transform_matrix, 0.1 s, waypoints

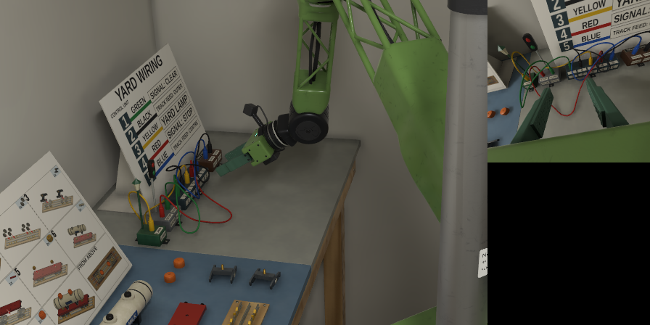R 953 -6 124, 59 60 -54, 72 -70 1, 60. Base. Camera -586 689 945, 81 -39 -44, -46 -88 -7
matrix: 0.370 0.718 0.590 0.953 0.393 -0.696 0.600 -0.006 0.842 0.009 -0.540 0.124; gripper: 0.060
base: 0.000 0.000 0.000

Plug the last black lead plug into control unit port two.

done
